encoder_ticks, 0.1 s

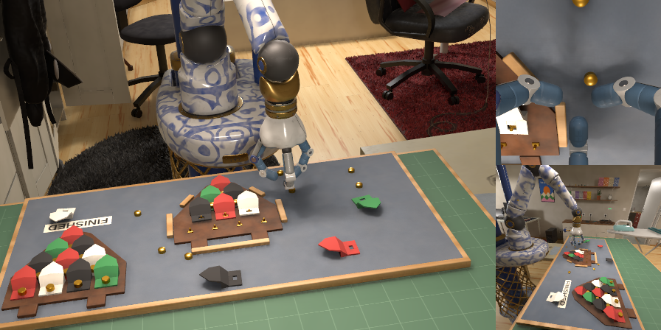R joints -8 24 11 117 -6 40 -37, 443 119 47, 0 0 -100, 50 87 0, 28, tips 0 -24 133, 18 11 133, -19 11 133. Torso joints 529. Base. Camera 1541 -43 707, -87 7 -49, 12 99 -8
1957,2316,2170,3380,1976,2500,1623,28,0,-24,133,18,11,133,-19,11,133,529,0,0,2048

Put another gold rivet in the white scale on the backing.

1943,2325,2171,3389,1973,2483,1641,22,0,-19,131,15,9,131,-15,9,131,529,0,0,2048
